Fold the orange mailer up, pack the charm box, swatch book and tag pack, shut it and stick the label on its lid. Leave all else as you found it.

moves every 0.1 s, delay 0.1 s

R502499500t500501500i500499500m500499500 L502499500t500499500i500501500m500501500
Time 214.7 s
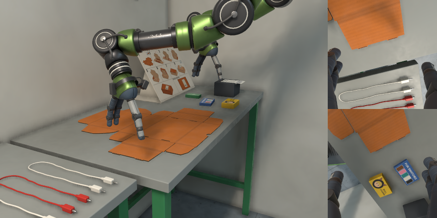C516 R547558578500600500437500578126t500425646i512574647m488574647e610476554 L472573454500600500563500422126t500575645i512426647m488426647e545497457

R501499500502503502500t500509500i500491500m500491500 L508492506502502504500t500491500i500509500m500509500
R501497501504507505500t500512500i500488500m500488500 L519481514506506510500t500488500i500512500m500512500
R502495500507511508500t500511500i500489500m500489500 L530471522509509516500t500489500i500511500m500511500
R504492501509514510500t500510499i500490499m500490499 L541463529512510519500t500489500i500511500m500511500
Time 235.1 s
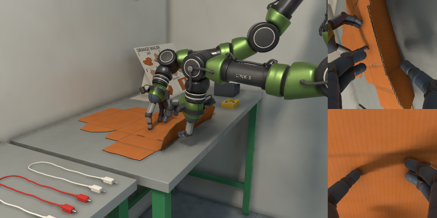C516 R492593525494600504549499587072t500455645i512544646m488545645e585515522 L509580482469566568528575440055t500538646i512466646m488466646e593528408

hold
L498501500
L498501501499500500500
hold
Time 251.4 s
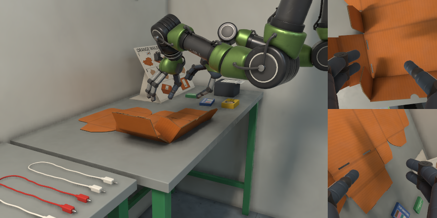C516 R533563548432568528460434564077t500452645i512546647m488547646e641529509 L498564508474596509569512571072t500545645i512456647m488456647e563526432

R554536503521451496500 L507564508
R535546497519452494500 L503564501
R519550492516456494500 L501556499501499499500
R507539492511469495500 L500543498
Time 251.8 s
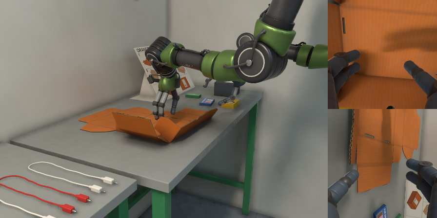C516 R552573550425566504436425516077t500452645i512546647m488547646e652527499 L502583512493600501554503584072t500545645i512456647m488456647e559524437

L500532499
L501519499
L501513498
R500501500 Lt500502501
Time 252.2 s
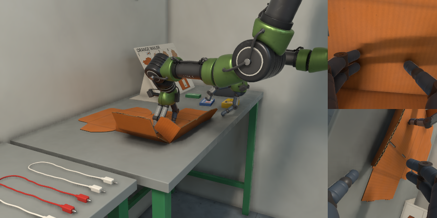C516 R553583547428569490432428491077t500452645i512546647m488547646e651527500 L502593512493600503554501584071t500544645i512456647m488455646e558524437

hold
hold
Lt500503502m500501502
Lt500504502
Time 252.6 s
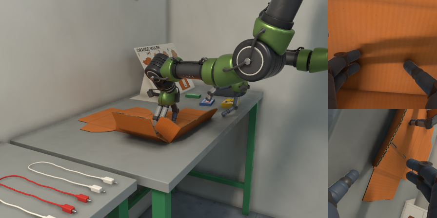C516 R554583547428569491431428491077t500452645i512546647m488547646e651527500 L502593512494600503554501584071t500544645i512456647m488455645e557524437

hold
R498500501 Lm500501502
R497501501 Lt500505501
hold
hold
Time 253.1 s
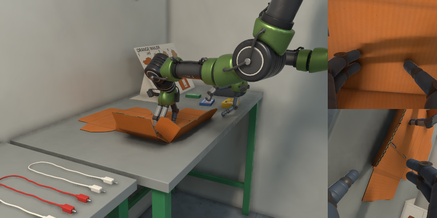C516 R553583547428569491431428491077t500452645i512546647m488547646e650527500 L502593512494600503554501584071t500544646i512456647m488456646e557524437

Lt500505501
R499500501
Lt500506501
R496500498t500507500i500493500m500493500
R490501491t500505500i500497500m500497500
R482500486500499500500t500511499i500491500m500491500 Lt500506500
R475497487500496500500t500504500i500495500m500495500 Lt500507500
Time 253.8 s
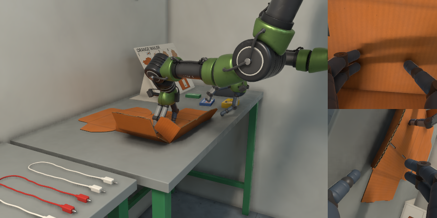C516 R552583546428569491431428491069t500456645i512543647m488543646e650527501 L502593512494600503554501584071t500544646i512456647m488456646e557524437

R469493492500491500500t500505500i500495500m500495500
R466489501500485500500t500503500i500495500m500495500
R463486505500479500500t500510499i500493499m500493499 Lm500499502
R462485502500474500500t500520496i500486498m500486498
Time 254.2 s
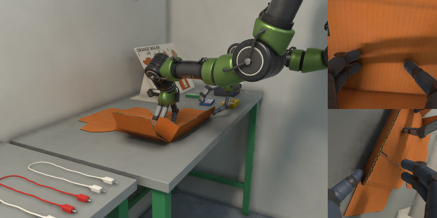C516 R543581543429569485432428485058t500462645i512537647m488538646e645528506 L502593512493600503554501584072t500545645i512456647m488456646e557524437

R463487494500472499500t500525493i500483496m500483496
R467488483500471499500t500496501i500503501m500502501 Lt500507500
R472490474500472500500t500485503m500508502
R480493467499474500500t500480504 Lm500498501
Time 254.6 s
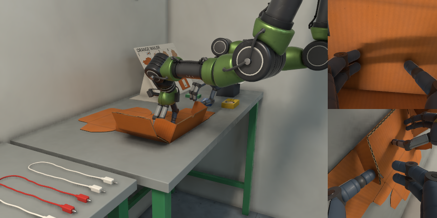C516 R532577541438570464440428465027t500480642i512524644m488524644e631529514 L502593512493600502554502584071t500545645i512456647m488456647e557524437

R488498462499477500500t500486502
R497503461499482500500 Lt500508501
R504508462500486500500
R509512467500489500500t500500501
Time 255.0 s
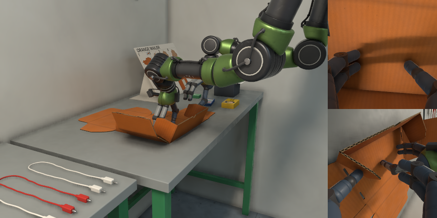C516 R527575529450569448452428450058t500458646i512534647m488534646e625529516 L502593512494600502554502584072t500545645i512456647m488456647e557524437

R511515472500491500500t500502500
R512518477499493500500t500504500 Lm500497501
R511517483t500505499 Lt500509500
R508513489t500504499
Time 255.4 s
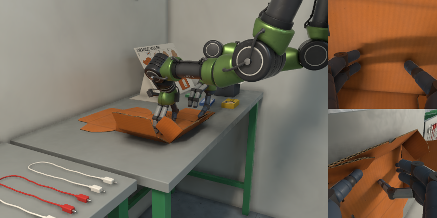C516 R530579519456570443458428444057t500459646i512534647m488534646e629529514 L502593512494600503554501584072t500545646i512456647m488456647e557524437

R502502498t500503500
R495485507500503500500t500502500
R492471518500505500500
R493463529500507500500t500501500 Lm500496501
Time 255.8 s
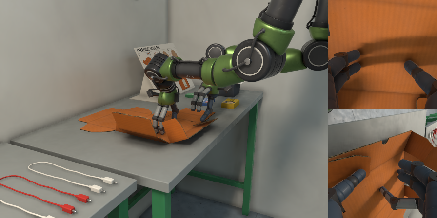C516 R532581517457569443458428444052t500464646i512534647m488534646e631529513 L502593512494600503554501584072t500545645i512456647m488457646e557524437

R493464539500508500500
R488470549500507500500 L502513499
R481478556500505500500 Lm500495502
R473486562500504500500t500499500 Lt500509500
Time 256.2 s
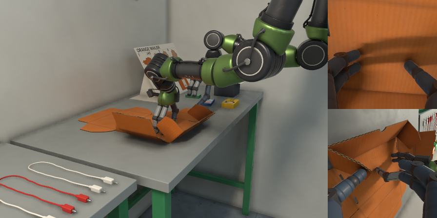C516 R529569528452569447454428448052t500465646i512534647m488534646e626529515 L502593512494600503554501584072t500545645i512456647m488457646e557524437

R469495564499503500500
R467507564498504502500
R468519562496504504500
R470531559495504505500 Lm500495501
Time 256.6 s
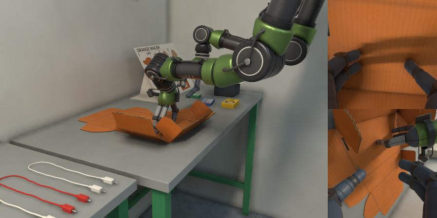C516 R520566549449568448453427451052t500464646i512534647m488534646e613526525 L502593512493600502553502585072t500545645i512456647m488456647e557524437

R472537556494503506500
R472541554494503506500
R476538547495504506500 Lm500494501
R484526532497503504500
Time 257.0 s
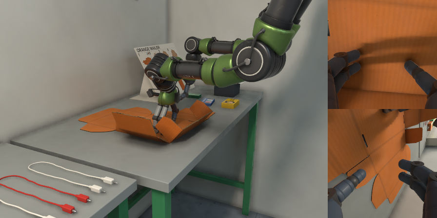C516 R510577568443561444456421458052t500464646i512534647m488534646e601519539 L502593512493600502553502585072t500545645i512456647m488456647e557524437

hold
hold
Lt500510501
hold
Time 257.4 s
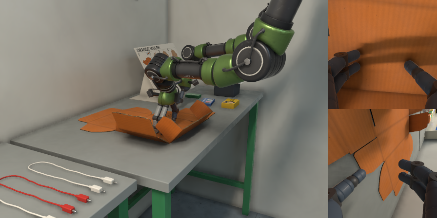C516 R506583576440557444458418461052t500464646i512534647m488534646e595513546 L502593512494600502553501585072t500545645i512456647m488456646e557524437

hold
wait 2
R500501499
Lt500510500
hold
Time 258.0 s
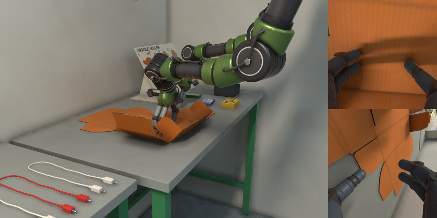C516 R506583576440557444458418461052t500464646i512534647m488534646e595513546 L502593512494600503553501585072t500545646i512456647m488456647e557524437

hold
R498510499 L502514498
R497518498 L503514497
R495518495 Lm500494501
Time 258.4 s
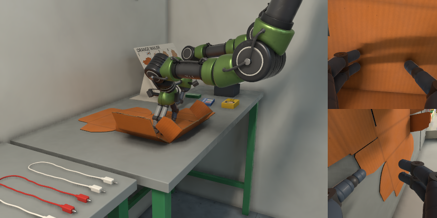C516 R506585575440557444458418461052t500464646i512534647m488534646e595513546 L502593512494600503553501585072t500545646i512456647m488456647e557524437

R494511493 Lt500510499
R493504491 L504514497
R494502490
R495502491
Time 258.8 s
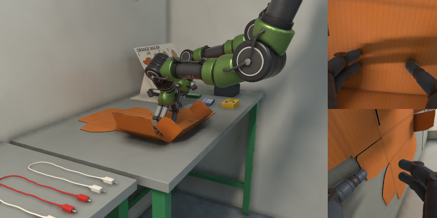C516 R504588574440558445458418461051t500466645i512534647m488534646e592512547 L502593512493600503553502585074t500547645i512456647m488455646e558524437

R496502492499500501500 Lt500508500
R498499493496500504500t500499501 L503514496
R499495494492500508500
R499491495490500509500 Lt500508501m500496502
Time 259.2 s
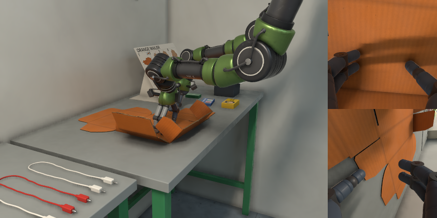C516 R504587574439557445459418461055t500462645i512534647m488534646e593512546 L502593512493600503553502585074t500547645i512456647m488454646e558524437

R499488494490500509500 Lt500507501
R498484492492500507500t500507500 Lm500496502
R495480489t500510500 Lm500497502
R491478483497500501500t500512500
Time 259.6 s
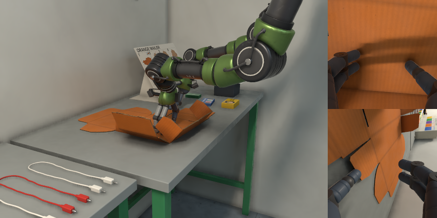C516 R504583574435547441466412468061t500456646i512534647m488534646e595513547 L502593512493600502553502585074t500546645i512456647m488454647e558524437

R487478477500500498500t500514499
R483480470503499495500t500513499 Lm500499501
R479483464505499493500 Lt500508500
R476490461506500492500t500500501 Lm500500501
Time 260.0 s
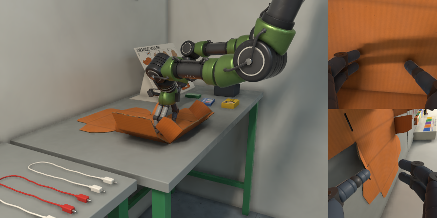C516 R500575568437551442463414465042t500474644i512534647m488534646e596515543 L502593512493600502553502585074t500546646i512456647m488453647e558524437

R475497461506500493500t500493502 Lm500500501
R476507462505500494500t500489503 Lt500506501
R477517464503500496500t500485503
R479525468t500487502 Lt500505501
